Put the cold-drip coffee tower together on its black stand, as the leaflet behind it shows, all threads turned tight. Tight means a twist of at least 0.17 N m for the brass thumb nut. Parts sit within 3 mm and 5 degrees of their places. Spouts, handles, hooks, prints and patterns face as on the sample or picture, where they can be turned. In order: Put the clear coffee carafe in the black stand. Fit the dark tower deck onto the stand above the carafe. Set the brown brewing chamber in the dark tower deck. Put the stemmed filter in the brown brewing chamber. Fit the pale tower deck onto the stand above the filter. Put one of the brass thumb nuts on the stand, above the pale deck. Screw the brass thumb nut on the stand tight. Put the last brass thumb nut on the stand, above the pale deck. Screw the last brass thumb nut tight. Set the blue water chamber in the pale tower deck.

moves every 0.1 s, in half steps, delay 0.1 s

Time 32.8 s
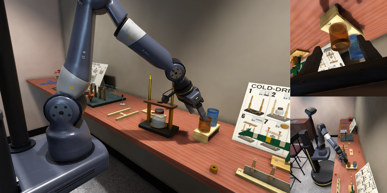C515 R558562403554582519466501594072e462460382

R522514507
R531526512
R536534513502500501500
R534536512
R527534508
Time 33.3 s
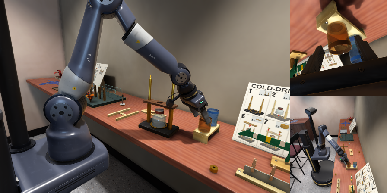C515 R564567405554582519466501594064e470464384

R516526505
R510516503
R505508504
hold
R498500499
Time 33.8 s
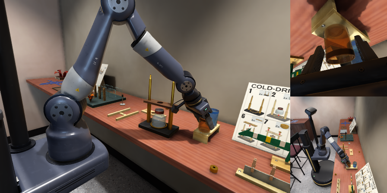C515 R569574407554582519466500594064e477467385

R498500499500500500482
hold
hold
R498498499
hold
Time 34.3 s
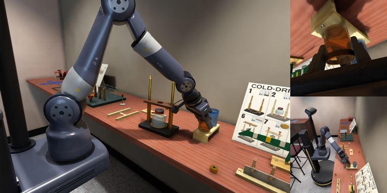C515 R569574407554582519466500594050e477467385

R498498499500500500495
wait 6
R498486499
R498472499
R500458500
R500448500
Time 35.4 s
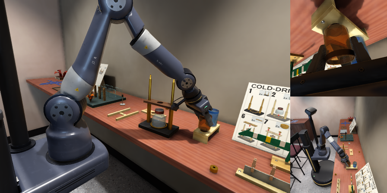C515 R569570407554582519466500594050e475466385

R496440499
R490434497500496500500
R471428492500490500500
R449424487500484500500
R428434484500480500500
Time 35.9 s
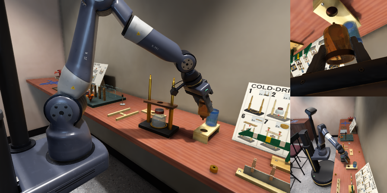C515 R564553406553582522462501592050e464461382

R415446481500478500500
R408456483500478500500
R405464488500478500500
R403470502500476500500
R404476518502476501500
